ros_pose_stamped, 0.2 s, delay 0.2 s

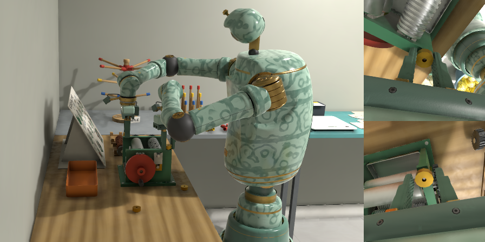R 538 -134 155, 1 0 -100, 9 -100 0, 36. L 379 23 153, 0 0 -100, -92 -39 0, 25. Base. Camera 503 1817 708, -9 -97 -25, -100 8 5
right_pose: {position: {x: 0.5384, y: -0.1340, z: 0.1555}, orientation: {x: -0.999, y: -0.044, z: -0.004, w: 0.001}}
right_gripper: {position: 0.0361}
left_pose: {position: {x: 0.3794, y: 0.0231, z: 0.1532}, orientation: {x: 0.833, y: -0.554, z: 0.001, w: 0.001}}
left_gripper: {position: 0.0251}
base: {forward: 0.0000, left: 0.0000, turn_left: 0.000}

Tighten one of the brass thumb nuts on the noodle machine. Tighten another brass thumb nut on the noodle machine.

right_pose: {position: {x: 0.5390, y: -0.1344, z: 0.1555}, orientation: {x: -0.923, y: -0.385, z: -0.002, w: 0.001}}
right_gripper: {position: 0.0141}
left_pose: {position: {x: 0.3797, y: 0.0232, z: 0.1538}, orientation: {x: 0.832, y: -0.554, z: 0.001, w: 0.001}}
left_gripper: {position: 0.0136}
